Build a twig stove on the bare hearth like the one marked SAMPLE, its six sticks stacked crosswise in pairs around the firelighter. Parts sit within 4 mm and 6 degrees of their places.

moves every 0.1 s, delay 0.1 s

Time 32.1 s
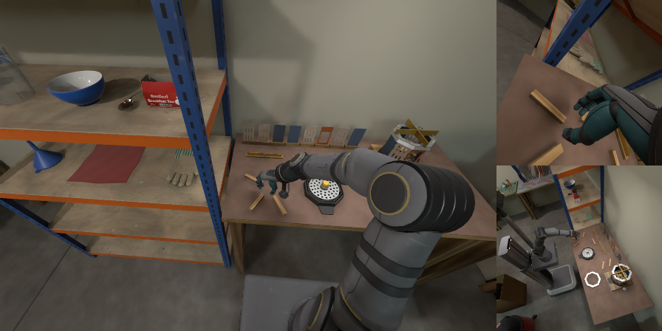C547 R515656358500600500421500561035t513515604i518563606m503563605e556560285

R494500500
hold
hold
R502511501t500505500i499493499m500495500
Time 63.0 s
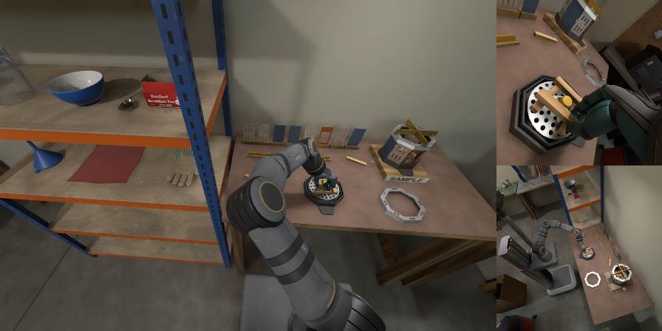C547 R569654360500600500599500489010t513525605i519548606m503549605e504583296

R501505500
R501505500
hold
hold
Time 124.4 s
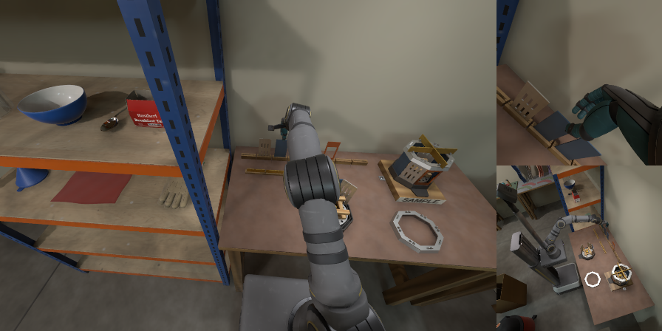C547 R537635410501600508507492599019t512524605i518555606m503556606e528575304

hold
hold
R501509501t500503500i500496500m500497500
R501517501t500506500i500494500m500494500
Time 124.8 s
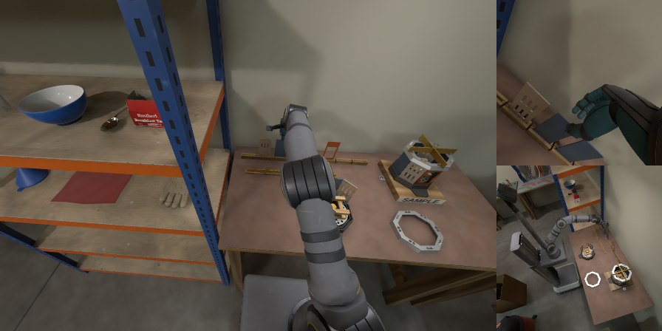C547 R537635411501600509508491599019t512524605i518555606m503556606e528576304

R501521501i500494500
R501517500t500505500i500493500m500494500
R501510500501499500500t500505500i500493500m500494500
Rt500505500i500493500m500494500
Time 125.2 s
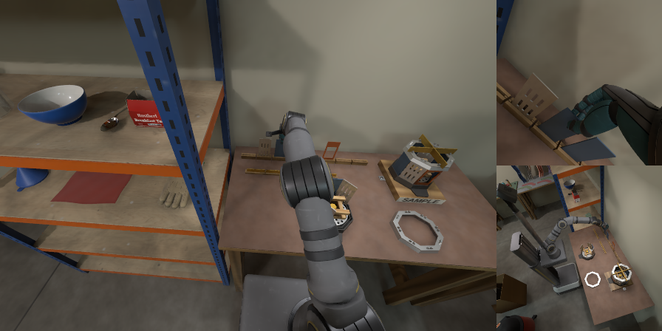C547 R537642411501600509508491599006t513530605i518548606m503549606e528578306

Rt500505500m500494499
Rm500499500
Rt501506498i499496499m500499499
Rt501510496i499494498m500498499
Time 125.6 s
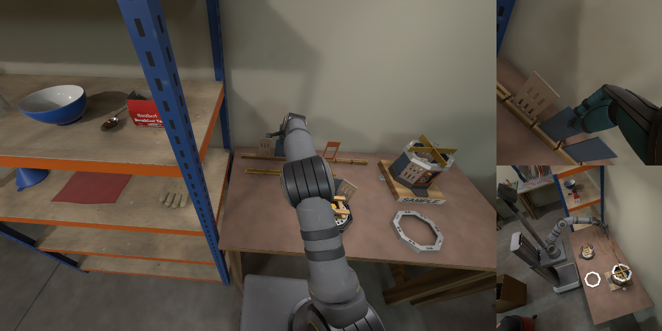C547 R537643412501600510507490599000t512532605i518543606m503544606e528578306

Rt501512495i499492497m500497498
hold
Rt501512496i499491497m501495498
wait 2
R501491500
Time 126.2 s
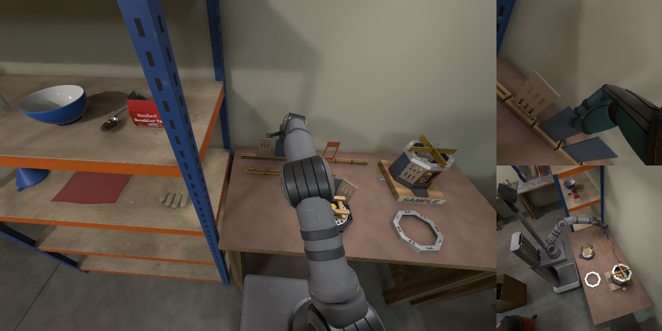C547 R537643411501600510507490599000t512532605i518542605m504543605e528578306

R501481498500501500500t501512496i499494498m500498499
R500472490500507500500t501511496
R499470479500514500500
R498476464499523500500t501510497i500495498
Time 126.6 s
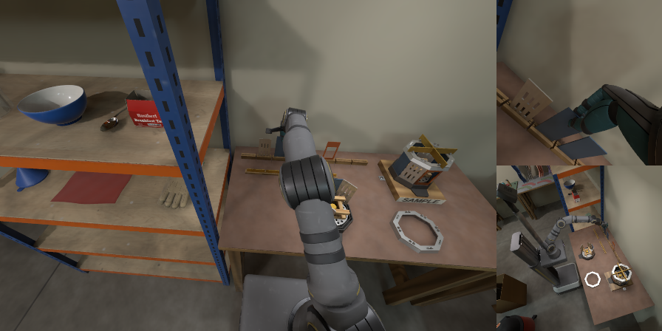C547 R537636409501600509512491599000t512532605i518542605m504544605e527576304

R499484452499530500500e454486461
R499491445499535500500
R499493443500536500500t502510497i499497499
R500494442500536500500
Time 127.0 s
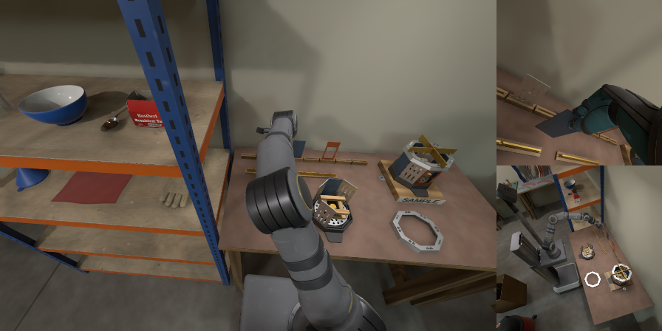C547 R536631389504600508553491585000t512532605i518541605m504544606e508570287

R501494442500536500500
R504494442499536500500
R508495443499536499500
R514495444499536499500
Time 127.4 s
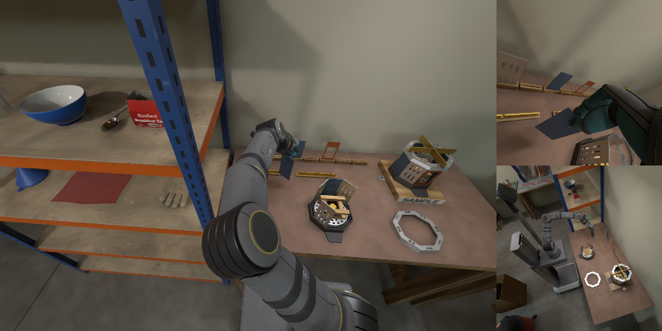C547 R536629371506600506581492558000t512532605i518542605m504544606e499572276

R519496446499536500500
R527498450499536500500e487514492
R533502456498535500500
R531510466498528500500
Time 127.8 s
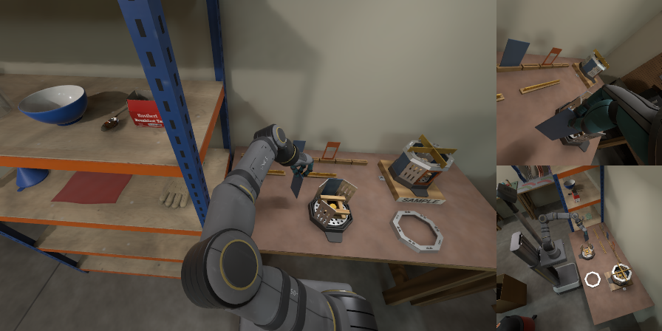C547 R544628351508600503598492516000t512532605i518542605m504544606e492576268

R524518476499521500500
R513519487
R506515495499505500500
R503508499
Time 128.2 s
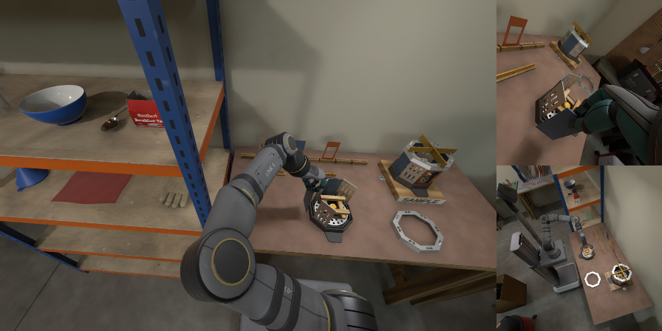C547 R551633343508600500599492493000t512532605i518542605m504544606e490580270

hold
R501500500
hold
hold
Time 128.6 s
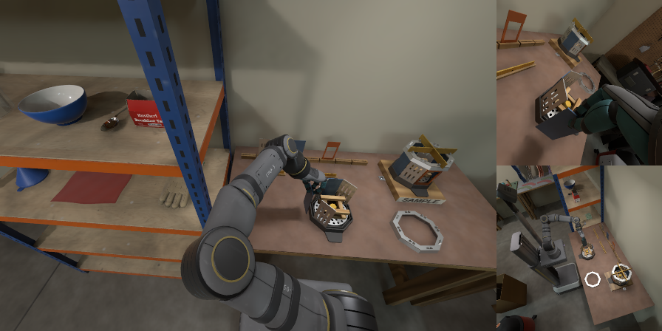C547 R551635342508600499599492492000t512532605i518542605m504544606e490581271

hold
R503500500
R505500500500501500500
R507500500500502501500
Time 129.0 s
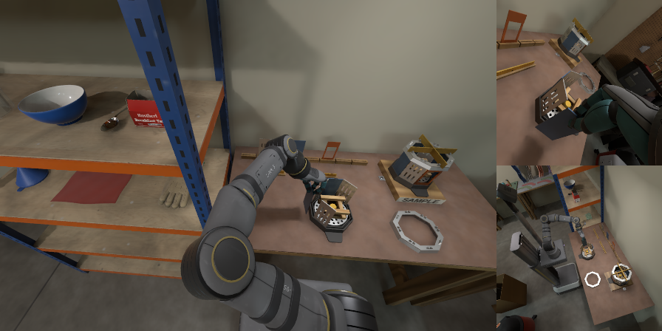C547 R552635342508600499599492492000t512532605i518542605m504544606e490581271

R507500501
R507500501500501501500
R508500500500501501500
R508500500500502501500
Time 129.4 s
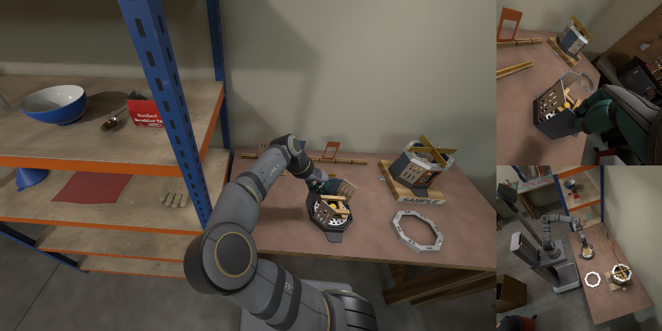C547 R554635343507600499599493490000t512532605i518542605m504544606e490580273

R508500500500502501500
R508500500500502501500
R508500500
R508500500500501501500
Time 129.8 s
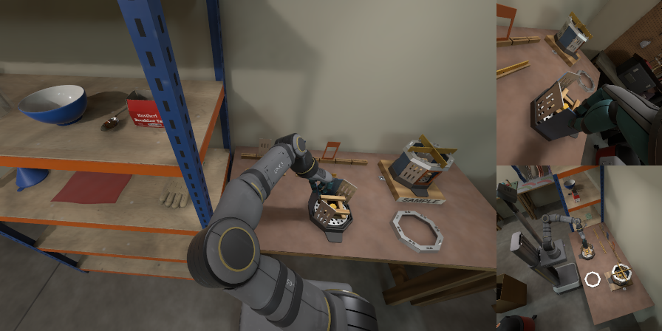C547 R557635342505600499599495488000t512532605i518542605m504544606e492580275

R507500500500501501500
R507500500499502501500
R506500500
R505500501500501501500
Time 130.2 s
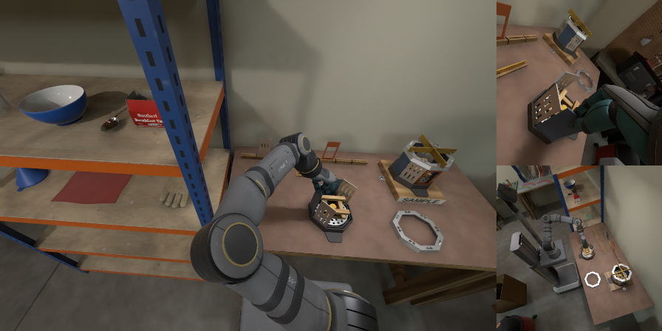C547 R559635342504600498599496486000t512532605i518542605m504544606e492579276

R503501500
R502503500
R501505500
R501506500
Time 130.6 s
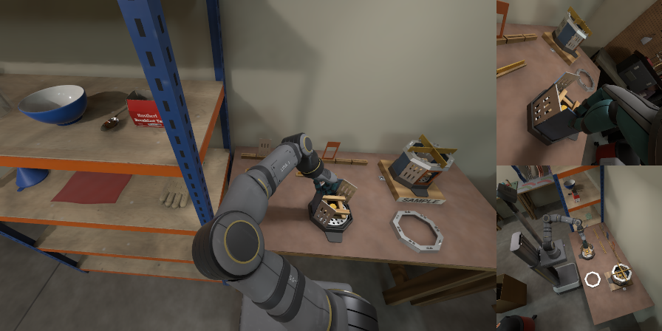C547 R560636342503600499599497485000t512532605i518542605m504544606e493579277

R501507500
R501506500
R501506500
R501506500
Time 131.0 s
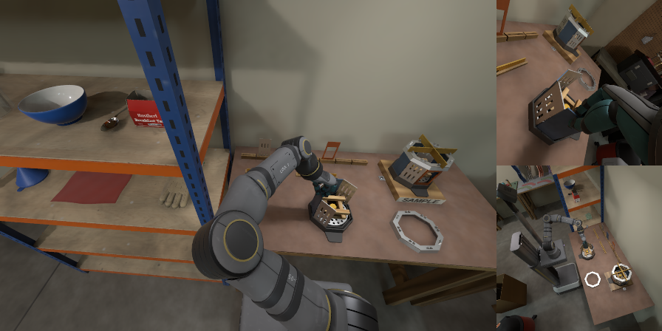C547 R560639342503600499599496485000t512532605i518542605m504544606e493580277

R501506500
R501506501
R501505501
hold
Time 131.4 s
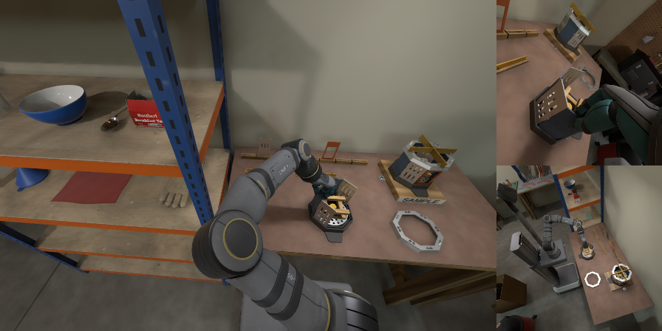C547 R560641342503600498599497485000t512532605i518542605m504544606e492580278

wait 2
R501500500t501505498i500498499m500499499
R501499500t499500500i500501500m500499500
R501498500t500499500m500501500
R501496500t500499500i500502501m500502500
R500491500t500499500i500504501m500503500
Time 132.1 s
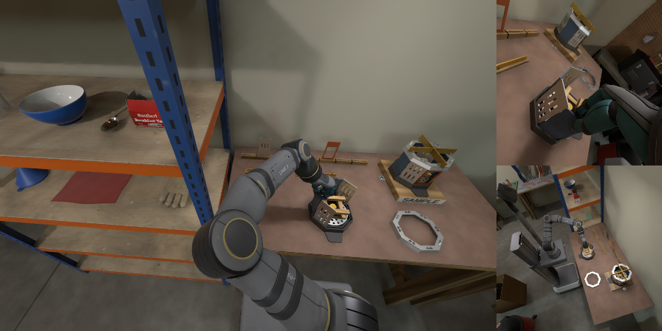C547 R560641342503600499599497485000t512530605i518542605m504544606e492580278

R500486501t501498499i500506501m500504500
R499480503500498500500t501493499i500514500m500508500
R496478508500494500500t501492500m500509500
R489480521500484500500t500495500
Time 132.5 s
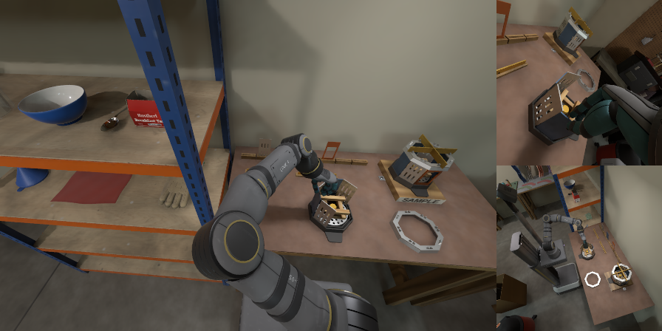C547 R559634343503600499599496488015t513524605i517552606m504552605e493578276

R481485535500476499500t500499500i500504499
R475491545501470499500
R473496548501467499500
R472499549501466500500
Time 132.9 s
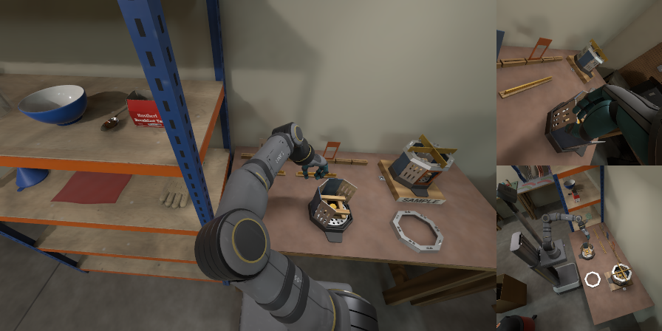C547 R551630358505600500597495523020t513523605i517556605m504555605e496575276

R472500549501466500500
R472500549502467500500
R472500549502467500500
R472500550502466500500
